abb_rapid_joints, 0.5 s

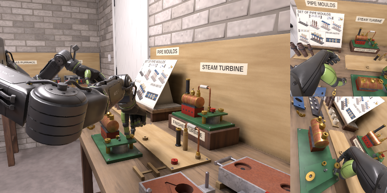R joints 64 46 -72 104 66 -57 11, 503 -119 919, 0 0 -100, 70 72 0, 11, tips 17 29 125, 15 64 126, 6 45 70, -10 41 63, -21 39 56. L joints 30 54 -17 134 49 -79 84, 457 189 1058, 23 -60 -77, -93 -36 0, 62, tips 15 -8 124, 21 -85 125, 4 -86 126, -13 -86 122, -28 -88 109. Torso joints 440. Camera 252 -819 1196, 40 90 -18, 91 -41 -1
T_ROB_R: MoveAbsJ [64.4,45.7,-71.7,103.9,66.3,-56.8,10.7], vmax, fine, tool0;
T_ROB_R: g_MoveTo 11.0;
T_ROB_R: Set_thumb [16.6,28.6,124.7];
T_ROB_R: Set_index [15.2,64.5,126.0];
T_ROB_R: Set_middle [6.3,44.7,69.9];
T_ROB_R: Set_ring [-9.7,40.6,62.6];
T_ROB_R: Set_little [-21.0,39.3,56.3];
T_ROB_L: MoveAbsJ [30.0,53.6,-17.3,134.1,49.3,-78.6,84.3], vmax, fine, tool0;
T_ROB_L: g_MoveTo 62.1;
T_ROB_L: Set_thumb [14.8,-8.0,124.5];
T_ROB_L: Set_index [21.2,-84.5,124.9];
T_ROB_L: Set_middle [4.4,-85.6,125.7];
T_ROB_L: Set_ring [-12.6,-85.6,122.0];
T_ROB_L: Set_little [-27.6,-87.9,109.3];
Set_torso [440.4];

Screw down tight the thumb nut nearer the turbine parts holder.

T_ROB_R: g_MoveTo 2.2;
T_ROB_R: Set_thumb [0.1,35.3,124.8];
T_ROB_R: Set_index [29.6,58.1,126.2];
T_ROB_R: Set_middle [6.2,44.6,69.0];
T_ROB_R: Set_ring [-9.8,40.6,62.5];
T_ROB_R: Set_little [-20.6,39.3,56.4];
T_ROB_L: Set_thumb [14.9,-7.7,124.5];
T_ROB_L: Set_index [21.2,-84.7,124.9];
T_ROB_L: Set_middle [4.5,-86.4,125.8];
T_ROB_L: Set_ring [-12.5,-86.5,121.9];
T_ROB_L: Set_little [-27.5,-87.3,109.4];
